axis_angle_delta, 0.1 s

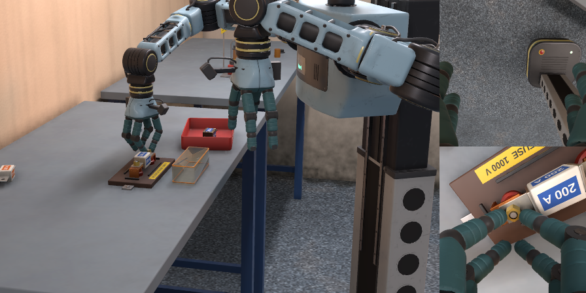R 474 -245 903, 0 0 -100, 82 57 0, 11, tips 18 -13 131, 19 14 130, -19 9 130, -19 -9 130. L 362 359 1106, 0 0 -100, 0 -100 0, 112, tips 19 66 131, 19 -66 131, -19 -66 131, -19 66 131. Base. Camera 712 1545 1466, -23 -93 -30, -97 24 0

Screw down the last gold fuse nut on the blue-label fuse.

right position: -0.1 0.2 -0.1; rotation: 0.00 0.02 -1.00 2.0; gripper: 1.0; thumb: 0.0 0.2 -0.1; index: 0.0 0.0 0.1; middle: 0.0 -0.1 0.0; ring: 0.0 0.0 0.0
left position: 0.0 0.0 0.0
base: 0.0 0.0 0.0
